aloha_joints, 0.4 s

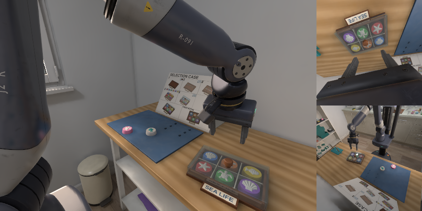R joints 20 23 91 16 47 -41, 528 -125 166, 37 7 -92, -20 98 0, 70. Torso joints 499. Base. Camera 142 -275 388, 61 72 -33, 75 -66 -3
[0.354, 0.408, 1.595, 0.276, 0.819, -0.714, 0.64, 0.499, 0.000, 0.000, 0.000]

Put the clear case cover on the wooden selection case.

done
